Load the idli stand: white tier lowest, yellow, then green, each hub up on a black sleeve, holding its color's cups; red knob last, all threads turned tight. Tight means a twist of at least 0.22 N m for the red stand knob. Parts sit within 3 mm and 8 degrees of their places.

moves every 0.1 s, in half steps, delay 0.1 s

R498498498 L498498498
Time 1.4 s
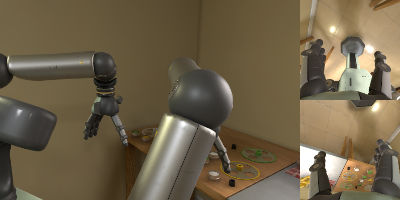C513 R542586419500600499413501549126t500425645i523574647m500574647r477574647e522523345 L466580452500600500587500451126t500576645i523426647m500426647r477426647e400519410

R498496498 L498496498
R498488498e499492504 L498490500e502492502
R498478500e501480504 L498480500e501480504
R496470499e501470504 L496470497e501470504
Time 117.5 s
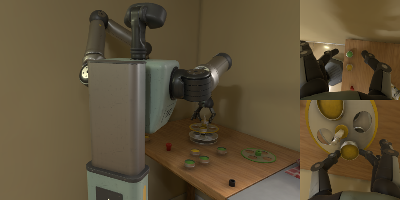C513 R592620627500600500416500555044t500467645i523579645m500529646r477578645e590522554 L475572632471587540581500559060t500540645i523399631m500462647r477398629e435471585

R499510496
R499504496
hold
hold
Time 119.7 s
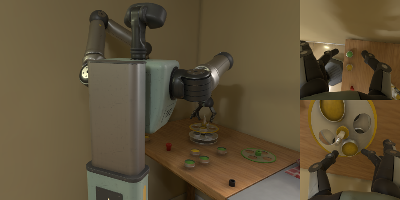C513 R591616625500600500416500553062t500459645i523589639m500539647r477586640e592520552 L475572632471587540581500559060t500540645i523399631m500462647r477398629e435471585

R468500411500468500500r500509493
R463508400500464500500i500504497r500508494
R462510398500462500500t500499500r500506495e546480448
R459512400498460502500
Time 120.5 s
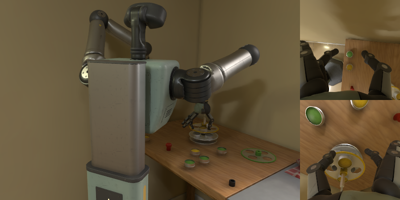C513 R576619584500600500400500500076t500453645i523598633m500546647r477602629e614513529 L475572632471587540581500559060t500540645i523399631m500462647r477398629e435471586

R460538408498464500500e514508486
R461538414498472500500e511518493
R466536423498482502500i500505495e511522495
R474526442500490502500
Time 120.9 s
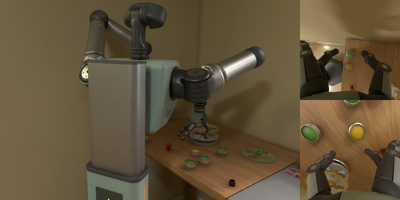C513 R568628565500600500403500475076t500453645i523597634m500546647r477602629e617516526 L475572632471587540581500559060t500540645i523399631m500462647r477398629e436471586

R485516462e509522495
R493508479e506520497
hold
hold
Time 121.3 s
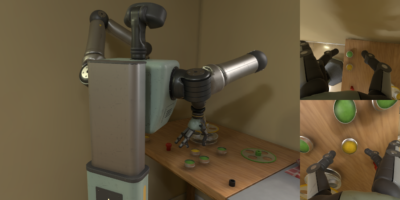C513 R565631558499600500404499473076t500453645i523598633m500546647r477602629e618519525 L475572632471587540581500559060t500540645i523399631m500462647r477398629e436471586

hold
hold
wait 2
R498500502
hold
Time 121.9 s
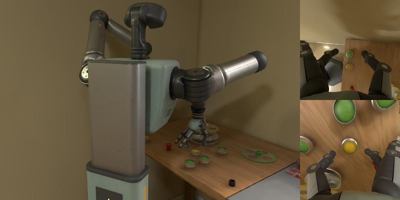C513 R565631558499600500404499473076t500453645i523598633m500546647r477602629e618519526 L475572632471587540581500559060t500540645i523399631m500462647r477398629e436471586

hold
R500498498
hold
R498502498t500503500m500497500
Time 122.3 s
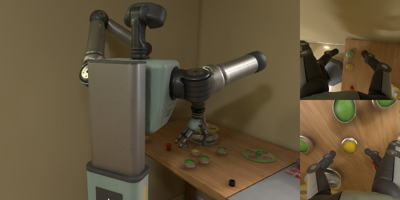C513 R565631559499600500404499473076t500453645i523598633m500546647r477602629e618519525 L475572632471587540581500559060t500540645i523399631m500462647r477398629e436471586

R498510498500500498500t500506500m500493500
R500522498t500509500m500490500
R500532500t500511500m500489500
R500532500t500511500m500488500
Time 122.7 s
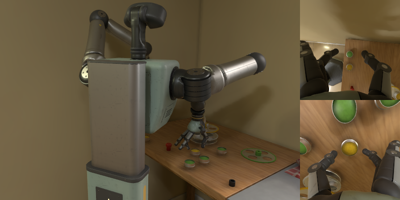C513 R565636559500600500404500473059t500460645i523598633m500537647r477602629e618522527 L475572632471587540581500559060t500540645i523399631m500462647r477398629e436471586

R498522498t500504500m500499500
R498510498t500504499i500504497m500493499r500499501e504520501
Rt500501500i500505496m500498500r500501500
Rt500505500m500496500
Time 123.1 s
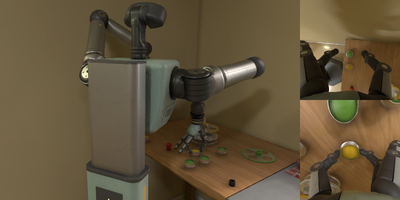C513 R565639559500600500404500473047t500466645i523600631m500531646r477602629e618526528 L475572632471587540581500559060t500540645i523399631m500462647r477398629e436471586

Rt500502500
Rt500506499i500499501m500490498r500496504
Rt500510498i500495504m500484496r500494505
Rt500511498i500492506m500483496r500494505
Rt500512497i500493505m500483495r500494505
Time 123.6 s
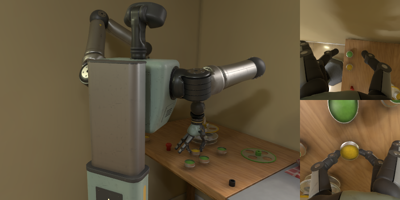C513 R565639559500600500404500473044t500467645i523597634m500529646r477598633e618526528 L475572632471587540581500559060t500540645i523399631m500462647r477398629e436471586

Rt500512497i500493505r500494505
R500494498i500493504r500494505
R500484498i500493504r500494504
R500464500i500493504
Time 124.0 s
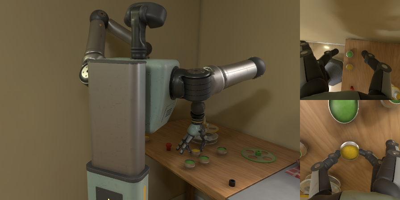C513 R565638559500600500404500473044t500468645i523588640m500529646r477591639e618525527 L475572632471587540581500559060t500540645i523399631m500462647r477398629e436471586

R500440500500498500500i500493504r500497502
R509426509500488500500i500493504r500496503
R524424530500470500500i500494503
R536428545500454500500r500499501e495450479
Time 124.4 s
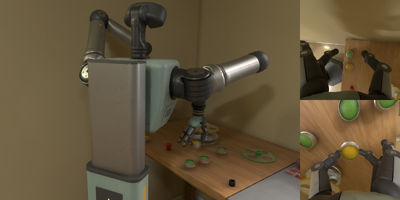C513 R568623562500600500407500462044t500468645i523580644m500529646r477587641e619516522 L475572632471587540581500559060t500540645i523399631m500462647r477398629e436471586

R545436557500446500500i500497501r500502499e492454485
R552446566500442500500e488466496
R554462574500440500500e484478512
R554478578502438498500e481486524
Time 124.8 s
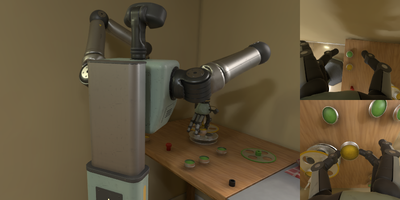C513 R577613574499600500427499431044t500468645i523577645m500529646r477588641e618509520 L475572632471587540581500559060t500540645i523399631m500462647r477398629e436471586

R556486580502438498500e475490533
R555488582502440498500e470492540
R553492584502442498500e471508547
R549498583502446500500e471522552
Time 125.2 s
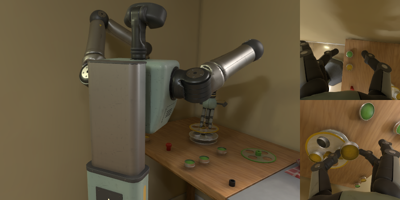C513 R590610592500600500465500406044t500468645i523577645m500529646r477589640e613507526 L475572632471587540581500559060t500540645i523399631m500462647r477398629e436471586

R546504577500454500500
R540504564502468498500
R526502544e481524534
R513500520502496498500e493526521
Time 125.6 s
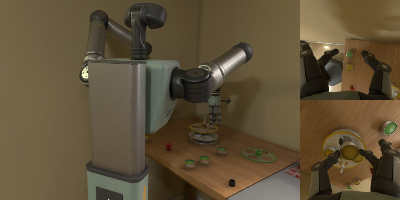C513 R599611608499600500493500400044t500468645i523577645m500529646r477589640e606510537 L475572632471587540581500559060t500540645i523399631m500462647r477398629e435471585

R506500503
R500498498
hold
hold
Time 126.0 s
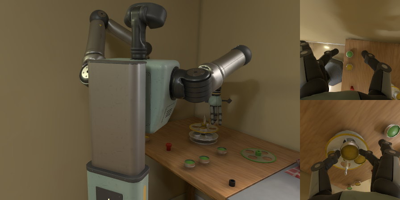C513 R601612609500600500494500400044t500468645i523577645m500529646r477589640e606513539 L475572632471587540581500559060t500540645i523399631m500462647r477398629e435471586

hold
R498506498
R500514500
R500526500498500500500
R498532502
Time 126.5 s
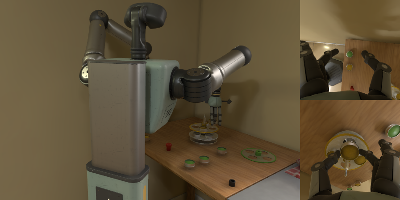C513 R601614610500600500494500400044t500468645i523577645m500529646r477589640e605515540 L475572632471587540581500559060t500540645i523399631m500462647r477398629e435471586

R498534500500500500500
R498530498
R499522496
R498510498
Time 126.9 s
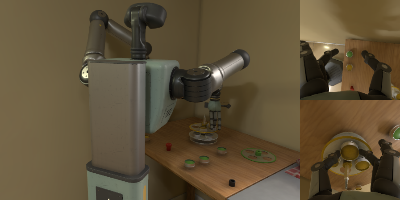C513 R600621610500600499494499400044t500468645i523577645m500529646r477589640e605519541 L475572632471587540581500559060t500540645i523399631m500462647r477398629e435471586

R500502498
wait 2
R498498498t500506499m500491498
Rt500499500m500499500
R496498497502500502500m500501500
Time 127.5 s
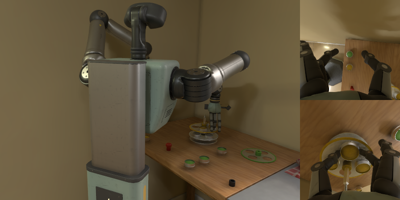C513 R600622610500600500494500400045t500467645i523577645m500530646r477589640e606519541 L475572632471587540581500559060t500540645i523399631m500462647r477398629e435471586

Rt500499500
R499498496500500500500m500501500
R501494496t500499500
R500476498t500495500i500502499m500505500r500501499
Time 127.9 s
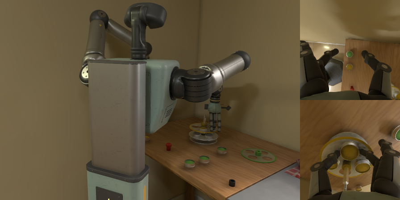C513 R600622610499600500494500400048t500466645i523577645m500532647r477589640e606519541 L475572632471587540581500559060t500540645i523399631m500462647r477398629e435471586

R494460497t500491500i500512494m500509500r500507495
R474460496500504502500t500489500i500517491m500511500r500508494
R450472495499508504500t500489500i500514492m500511500r500508494
R422490495501510506500t500493500i500513491r500505496
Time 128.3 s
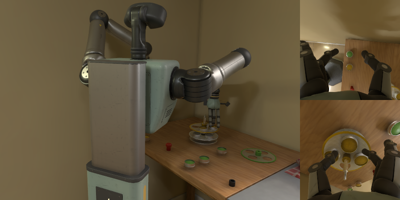C513 R597615610498600500492500400065t500457645i523590639m500541647r477595636e606516540 L475572632471587540581500559060t500540645i523399631m500462647r477398629e435471586

R402506495501512508500i500510492
R394514493501514508500r500504496
R392514493501516508500r500504496
R392514493501516508500i500503497e481516524
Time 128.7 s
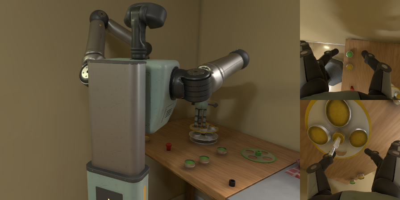C513 R573617609492600502481500402076t500453645i523600632m500546647r477598633e604519542 L475572632471587540581500559060t500540645i523399631m500462647r477398629e435471586

R392514493501514508500r500502498e479514523
R394514493503514508500
R394514493503514510500r500505496
R394514493503514510500i500504497
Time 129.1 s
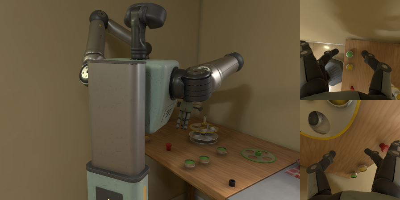C513 R549621608486599504470500405076t500452645i523600631m500546647r477597634e599523548 L475572632471587540581500559060t500540645i523399631m500462647r477398629e435471585

R396514494503514508500
R394516491503514508500i500502498
R394514493503514508500r500502498
R394514493503514508500e453524532
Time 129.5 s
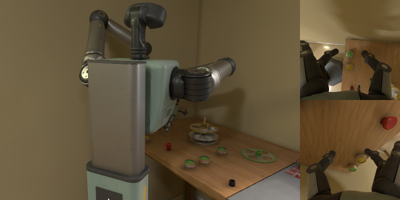C513 R529624607481598507461500408076t500452645i523603629m500546647r477601630e594527552 L475572632471587540581500559060t500540645i523399631m500462647r477398629e435471585

R394516491503514506500e449520531
R400518492503512506500r500503498
R410520494503508505500
R434518495504504503500r500502498
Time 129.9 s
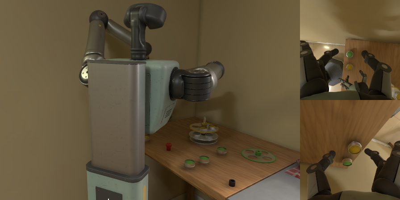C513 R504628606477597512452499412076t500452645i523603629m500546647r477602630e580534561 L475572632471587540581500559060t500540645i523399631m500462647r477398629e435472585

R458514496
R482508498
hold
hold
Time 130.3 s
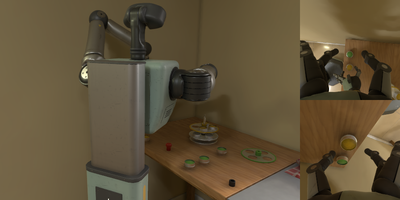C513 R498631606477597513451500413076t500452645i523603629m500546647r477603629e576536562 L475572632471587540581500559060t500540645i523399631m500462647r477398629e435472585

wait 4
R501498496
hold
hold
R502506498t500501500m500498500
R502516500t500505500m500495500
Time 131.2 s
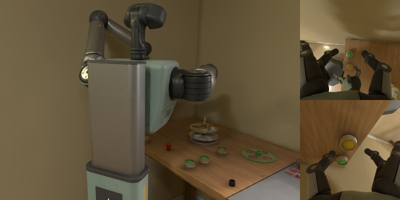C513 R498631606477596513451500413076t500452645i523603629m500546647r477603629e576537562 L475572632471587540581500559060t500540645i523399631m500462647r477398629e435472585

R502530500t500508500m500492500
R500538500t500510500m500490500
R500532498t500511500m500489500
R502518498500502500500t500511500m500489500
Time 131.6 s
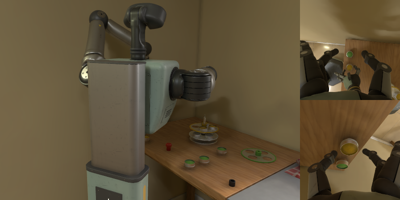C513 R498637606477597513451500413063t500459645i523603629m500539647r477603629e575540563 L475572632471587540581500559060t500540645i523399631m500462647r477398629e435472585

Rt500502500i500499501m500496500r500499501
R500500498t500506499i500496503m500490498r500496504
Rt500510498i500494505m500485496r500494505
Rt500512498i500494505m500483496r500494505
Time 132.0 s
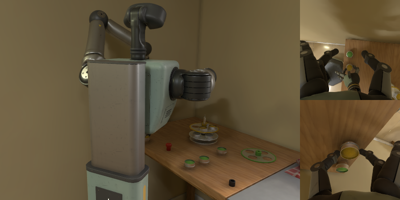C513 R499639606477597513451500413046t500466645i523600631m500529646r477601630e575542563 L475572632471587540581500559060t500540645i523399631m500462647r477398629e435472585

Rt500512497i500494505m500484496r500494505
Ri500494505r500494505
Ri500493505r500494505
Rt500511498i500493504m500483496r500494504
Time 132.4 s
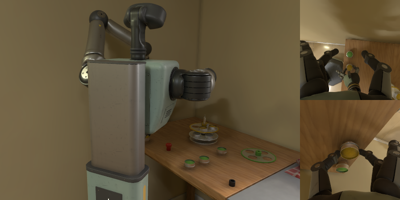C513 R498639606477597513451500413044t500468645i523594637m500529646r477594636e575542563 L475572632471587540581500559060t500540645i523399631m500462647r477398629e435472585

R501496496i500494504
R501488496i500494504r500497502
R502476498i500493504r500496502
R504452499i500497502
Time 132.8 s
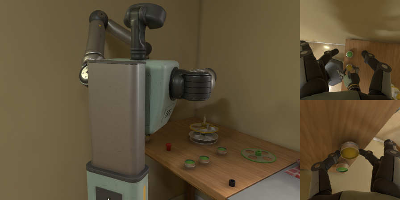C513 R498638606477597513451500413044t500467645i523587641m500529646r477589640e575541563 L475572632471587540581500559060t500540645i523399631m500462647r477398629e435472585

R512434498
R538438503i500499500r500496502
R568454507i500501499r500495502e547468478
R587466510500502502500i500500499r500495502e559470470
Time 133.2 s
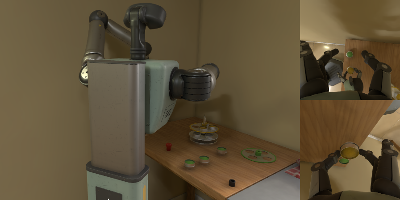C513 R504626607477597513451500413044t500467645i523583643m500529646r477584642e582533560 L474572632471587540581500559060t500540645i523399631m500462647r477398629e435471585

R599474512i500498501r500496502e563478464
R601478512500502500500
R601476514i500496502r500498501
R599478512500502500500
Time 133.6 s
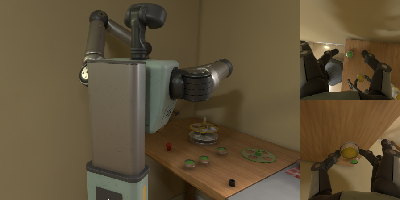C513 R523621610477596513449500414044t500467645i523582644m500529646r477579644e593529553 L475572632471587540581500559060t500540645i523399631m500462647r477398629e435471585

R603476514500504500500
R601476514
R601476514500502498500
R599476512500504498500
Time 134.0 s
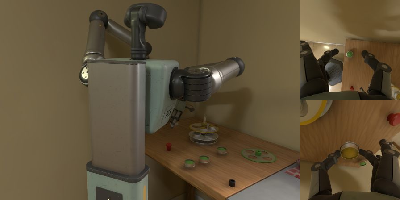C513 R548616614477596513448499415044t500467645i523579645m500529646r477578645e605526543 L475572632471587540581500559060t500540645i523399631m500462647r477398629e435471585

R599478512e522482475
R595482513500502500500
R587484514
R564494507
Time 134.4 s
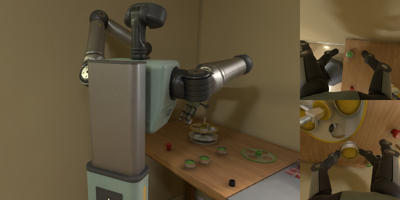C513 R567612617478596514446500416044t500467645i523579645m500529646r477578645e609523539 L475572632471587540581500559060t500540645i523399631m500462647r477398629e435471585

R536500503
R516500500
hold
hold
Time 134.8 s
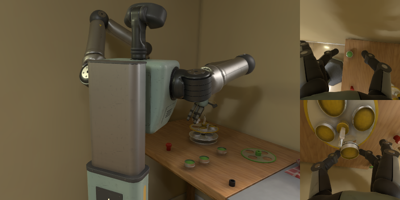C513 R577612618478597514446499416044t500467645i523579645m500529646r477578645e610523537 L475572632471587540581500559060t500540645i523399631m500462647r477398629e435471585

hold
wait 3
R498498500
hold
hold
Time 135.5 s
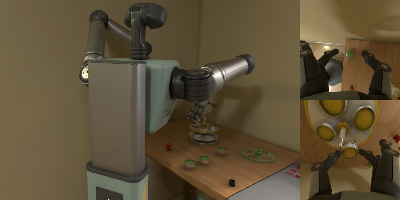C513 R577612618478597514446500416044t500467645i523579645m500529646r477578645e610523537 L475572632471587540581500559060t500540645i523399631m500462647r477398629e435471585

hold
R499506496
R497514495
R496526497
R498532498
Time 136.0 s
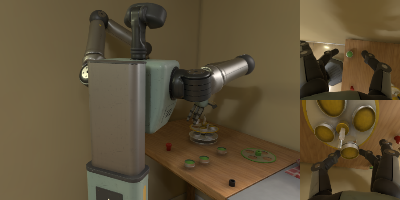C513 R576614618478597514446500416044t500467645i523579645m500529646r477578645e610525538 L475572632471587540581500559060t500540645i523399631m500462647r477398629e435471585

R498534498
R498530498
R498520498
R498510498
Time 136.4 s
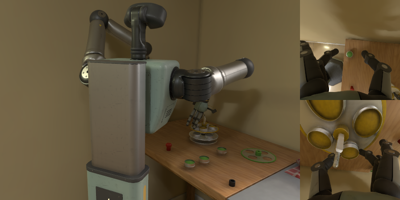C513 R576621618478597513446499416044t500467645i523579645m500529646r477578645e610528539 L475572632471587540581500559060t500540645i523399631m500462647r477398629e435471585

hold
hold
hold
Rt500506499i500499500m500491498
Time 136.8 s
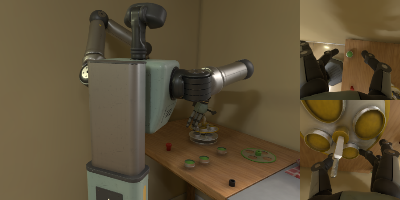C513 R576623618478597514446500416044t500467645i523579645m500529646r477578645e610529539 L475572632471587540581500559060t500540645i523399631m500462647r477398629e435471585

R498500498t500499500i500499500m500499500
Ri500501500m500501500
Ri500501500
Rt500499500m500501500
R499494496m500501500
